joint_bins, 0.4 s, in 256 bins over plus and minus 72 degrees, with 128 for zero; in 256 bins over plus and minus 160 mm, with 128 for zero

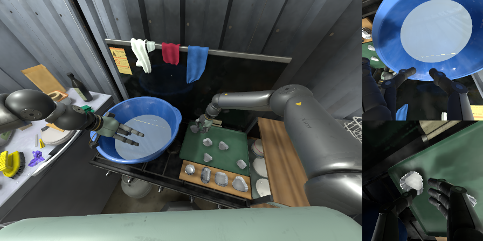R joints 86 23 -126 68 -39 10 -91, 648 -162 767, 14 18 -97, -58 -78 -23, 22, tips 0 -21 145, 23 19 147, 0 19 147, -23 19 146. L joints 107 77 -107 135 -59 -10 21, 475 253 1005, 41 -28 -87, 57 82 1, 27, tips 0 23 145, 23 -102 129, 0 -21 146, -23 -103 129. Torso joints 755. Base. Head -2 50. Camera 132 -1 1477, 64 -2 -77, -3 -100 0

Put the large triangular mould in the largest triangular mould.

122 123 127 119 131 129 127 33 128 128 129 128 127 129 128 127 129 128 128 129 128 128 128 128 128 128 128 54 128 128 128 128 128 128 128 128 128 128 128 128 128 128 128 128 128 128
